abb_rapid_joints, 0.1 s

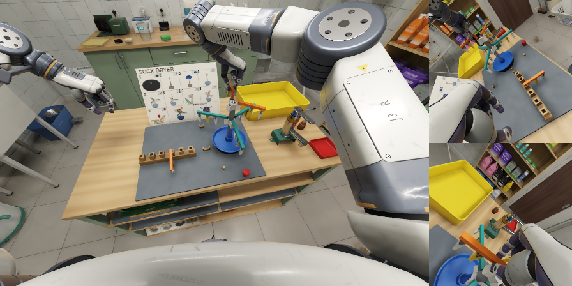R joints 111 1 -110 53 90 -113 120, 632 -87 304, -10 -2 -99, 19 -98 0, 0, tips 16 37 124, 16 58 126, 7 45 63, -10 43 56, -22 41 51. L joints 86 65 -69 80 118 -90 -61, 537 364 282, 0 0 -100, -17 99 0, 14, tips 15 -26 124, 15 -67 125, 6 -43 74, -10 -41 66, -21 -39 60. Torso joints 711. Camera 126 -3 596, 63 -2 -78, -4 -100 0
T_ROB_R: MoveAbsJ [110.6,0.6,-110.4,53.1,90.5,-113.2,120.0], vmax, fine, tool0;
T_ROB_R: g_MoveTo 0.0;
T_ROB_R: Set_thumb [15.9,37.4,123.9];
T_ROB_R: Set_index [15.8,57.5,125.6];
T_ROB_R: Set_middle [6.7,45.1,63.0];
T_ROB_R: Set_ring [-9.9,43.2,55.6];
T_ROB_R: Set_little [-21.8,41.4,50.9];
T_ROB_L: MoveAbsJ [85.7,64.8,-68.7,80.1,118.3,-89.9,-61.3], vmax, fine, tool0;
T_ROB_L: g_MoveTo 14.5;
T_ROB_L: Set_thumb [14.9,-26.0,124.1];
T_ROB_L: Set_index [15.1,-67.5,125.2];
T_ROB_L: Set_middle [6.1,-43.3,74.2];
T_ROB_L: Set_ring [-9.8,-40.5,65.6];
T_ROB_L: Set_little [-21.3,-39.0,59.8];
Set_torso [710.8];

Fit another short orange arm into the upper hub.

T_ROB_R: MoveAbsJ [110.6,0.5,-110.5,53.5,90.1,-113.2,120.2], vmax, fine, tool0;
T_ROB_R: Set_thumb [21.0,67.3,108.9];
T_ROB_R: Set_index [21.9,26.3,109.2];
T_ROB_R: Set_middle [6.6,44.6,63.2];
T_ROB_R: Set_ring [-9.9,42.7,55.8];
T_ROB_R: Set_little [-21.4,41.4,50.9];
T_ROB_L: MoveAbsJ [85.7,64.8,-68.7,80.0,118.3,-89.9,-61.3], vmax, fine, tool0;
T_ROB_L: g_MoveTo 14.2;
T_ROB_L: Set_thumb [15.3,-25.9,124.1];
T_ROB_L: Set_index [15.0,-67.5,125.0];
T_ROB_L: Set_middle [6.5,-43.5,74.6];
T_ROB_L: Set_ring [-9.8,-40.7,65.5];
T_ROB_L: Set_little [-21.3,-39.3,59.3];
